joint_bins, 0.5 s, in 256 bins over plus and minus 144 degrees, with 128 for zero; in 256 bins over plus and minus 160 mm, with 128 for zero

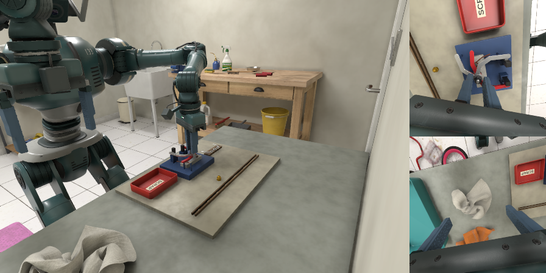R joints 116 48 -101 93 -72 98 -135, 476 -250 266, 0 0 -100, 0 100 0, 110. L joints 94 33 -103 97 -88 79 -52, 473 132 86, 0 0 -100, -91 41 0, 20. Torso joints 379. Base. Camera 922 -444 413, -53 77 -37, 83 56 -3

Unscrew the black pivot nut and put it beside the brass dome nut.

128 128 128 128 128 128 128 255 128 128 128 128 128 128 72 47 126 128 128 128
